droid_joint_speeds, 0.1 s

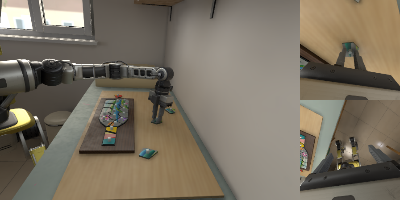R joints 155 29 -110 93 -35 103 -120, 320 -118 331, 0 0 -100, 0 -100 0, 110. L joints 58 82 -48 75 -90 100 81, 384 551 32, 0 -12 -99, 100 -3 0, 25. Torso joints 224. Base. Camera 856 -6 431, -63 67 -39, 70 71 7

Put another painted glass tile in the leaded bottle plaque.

[0.00, 0.00, 0.00, 0.00, 0.00, 0.00, 0.00, 0.00, 0.00, 0.00, 0.00, 0.00, 0.00, 0.00, 0.00, 1.00, 0.000, 0.000, 0.000, 0.00]
